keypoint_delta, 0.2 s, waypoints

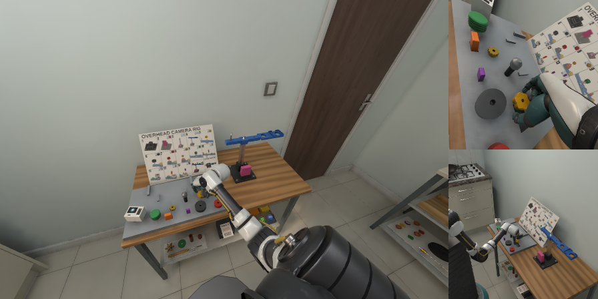R -108 670 485, 0 100 0, -89 0 46, 35, tips 15 13 124, 15 81 125, 6 44 74, -10 40 66, -21 39 59. Base. Head -41 36. Camera 710, 1 61 79, 100 -2 0

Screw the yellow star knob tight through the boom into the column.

R500499500492501504507501497t500506500i500495500m500500499r500500499l500500500 B500500500 E500500
